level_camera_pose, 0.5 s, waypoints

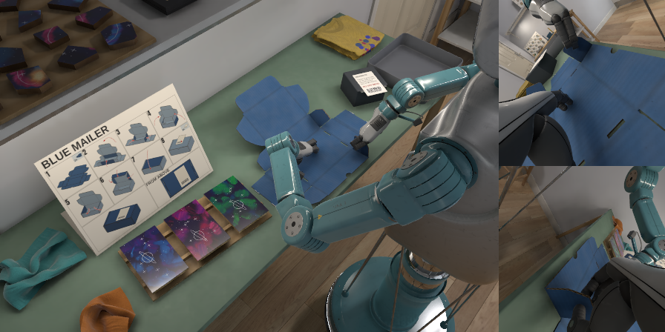R 351 1036 941, -27 92 27, -69 1 -72, 0, tips 18 35 106, 20 50 105, 6 45 72. L 160 1080 883, -8 99 11, -70 3 -72, 96, tips 15 37 105, 21 -130 107, 4 -130 108. Base. Camera 1856, 1 77 63, 100 -1 0
R588759485473592527431501428000t500500500i500500500m500500500 L540770471492599511430503428096t500500500i500500500m500500500 B500500500

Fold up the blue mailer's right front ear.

R585758488498600503431501428000t502517491i503488493m500500496 L540773470493599510431502428096t503489508i500501501m500509505
